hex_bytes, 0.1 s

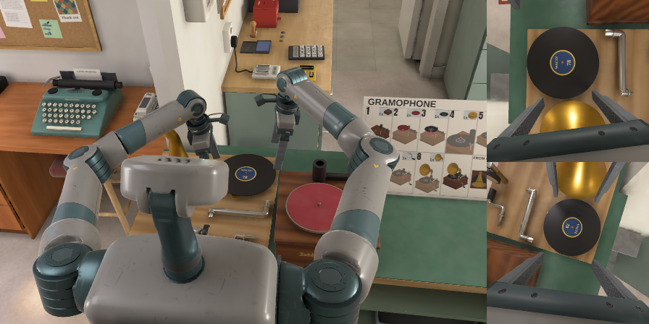R 50 975 1133, -17 98 -1, -1 1 100, 120. L -149 1033 1133, 17 98 0, 1 0 -100, 120. Base. Camera 1940, -4 66 75, 100 6 0

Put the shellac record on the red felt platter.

7E48038947FA7FC7FC10B800800800800800800107800800800
